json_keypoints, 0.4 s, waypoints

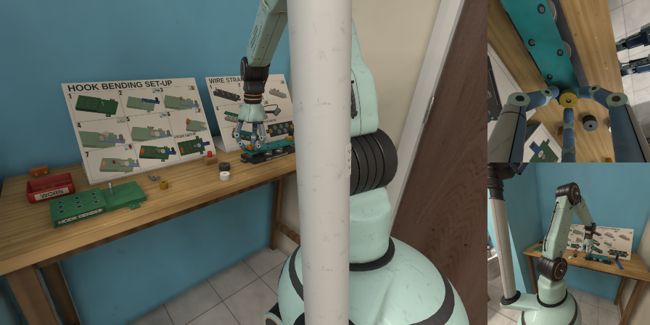R 357 -220 60, 1 -1 -100, -42 91 -2, 36, tips 0 -26 147, 23 13 146, -23 13 146. Base. Camera -162 439 364, 59 -70 -41, -76 -65 2
{"arm": {"points": [355.7, -218.5, 179.9, 369.1, -245.7, 60.4, 345.2, -194.7, 59.4], "thumb": [0.0, -26.2, 146.7], "index": [22.7, 13.2, 146.0], "middle": [-22.8, 12.7, 146.4]}, "base": [0.0, 0.0, 0.000]}

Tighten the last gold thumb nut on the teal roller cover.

{"arm": {"points": [355.4, -218.2, 179.9, 376.1, -241.4, 60.6, 338.0, -199.3, 59.3], "thumb": [0.0, -26.3, 146.7], "index": [23.0, 13.2, 145.8], "middle": [-22.8, 12.8, 146.3]}}
